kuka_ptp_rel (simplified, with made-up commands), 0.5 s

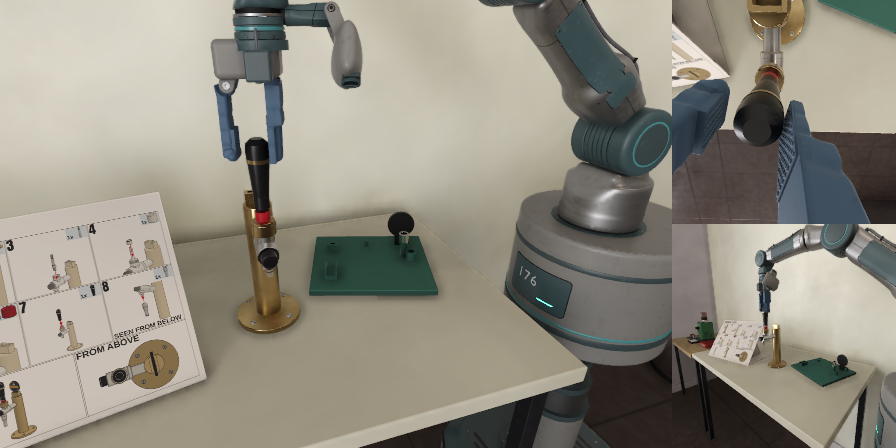R joints 3 41 53 1 85 -73, 710 -34 343, 1 1 -100, -94 34 0, 43. Torso joints 219. Base. Camera 823 519 497, -32 -84 -43, -93 36 -2

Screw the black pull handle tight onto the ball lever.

PTP_REL {A1 1.43, A2 1.35, A3 -2.39, A4 -0.13, A5 0.98, A6 -63.66}
GRIP(39.5)
